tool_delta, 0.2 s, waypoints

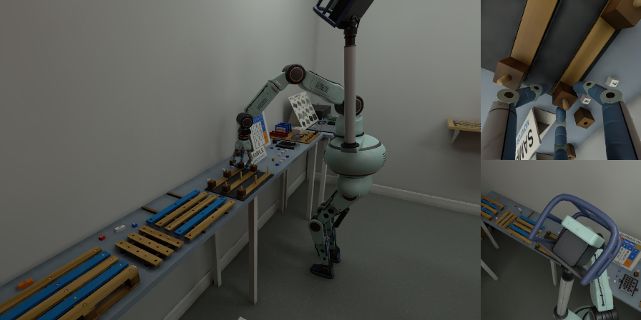R -3 593 1447, -8 100 4, -85 -9 52, 46, tips 0 -31 147, 27 16 147, -27 15 147. Base. Camera 1433, -1 37 93, 100 2 0

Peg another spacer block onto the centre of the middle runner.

R499503484500500500505t500498500i502501500m498502500 B500501500
